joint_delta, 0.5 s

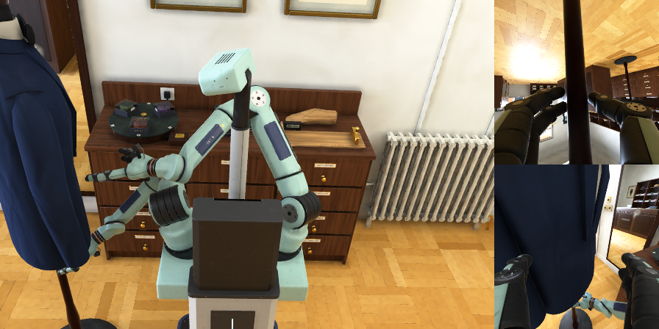R joints -46 54 63 120 71 -79 50, 145 437 1231, 37 89 -26, 91 -41 -10, 152, tips 0 -92 177, 15 90 178, -15 90 178. L joints 8 102 -64 98 -51 23 70, 208 726 652, -52 76 -39, -82 -57 0, 37, tips 0 31 176, 15 -30 178, -15 -26 178. Torso joints 526. Camera -1136 44 2162, 81 -5 -58, -2 -100 5

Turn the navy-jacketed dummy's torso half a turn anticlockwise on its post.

R341517497434610428565500i500500500m500500500 L499498501500500502498485t500480493i500516496m500514495
